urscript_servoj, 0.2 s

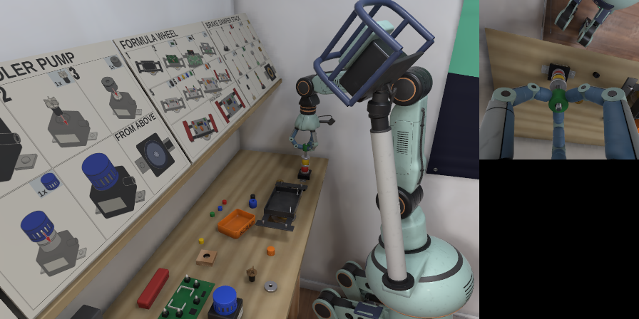R joints 3 -16 106 1 76 -96, 357 -11 123, 0 1 -100, -6 100 1, 23, tips 0 -20 132, 16 9 131, -17 9 131. Torso joints 26. Base. Camera -281 1093 691, 60 -67 -43, -76 -65 -4
servoj([0.0490, -0.2712, 1.8435, 0.0217, 1.3274, -1.6802])
rq_move(215)
set_thumb([0.000, -0.020, 0.132])
set_index([0.016, 0.009, 0.131])
set_middle([-0.017, 0.009, 0.131])
set_torso([0.026])
set_base([0.000, 0.000, 0.0000])

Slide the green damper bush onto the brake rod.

servoj([0.0504, -0.2655, 1.8440, 0.0219, 1.3217, -1.6815])
rq_move(241)
set_thumb([0.000, -0.016, 0.130])
set_index([0.012, 0.006, 0.128])
set_middle([-0.010, 0.006, 0.128])
set_base([0.000, 0.000, -0.0001])
